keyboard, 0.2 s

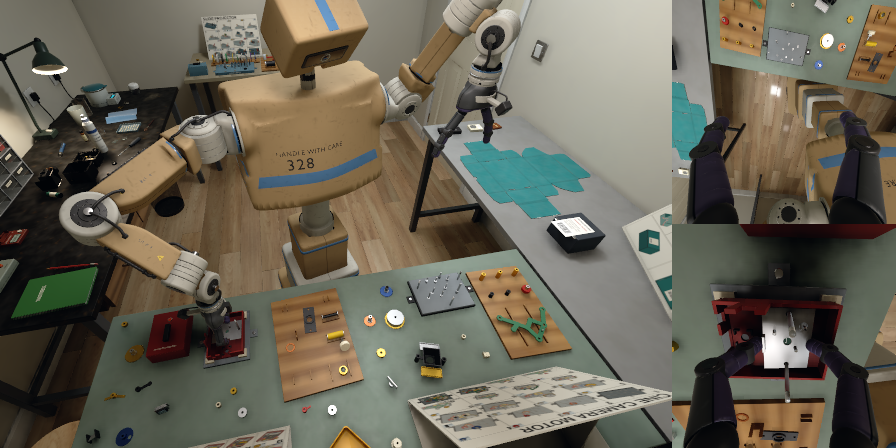R -319 856 421, 0 100 0, -19 0 98, 49, tips 0 -32 146, 0 34 147. L 297 410 666, 0 100 0, -92 0 -40, 126, tips 0 75 146, 0 -74 147. Base. Camera 888, -1 71 70, 100 1 0

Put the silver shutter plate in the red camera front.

R> x16 thumb 0 11 -4 index 0 -16 -8
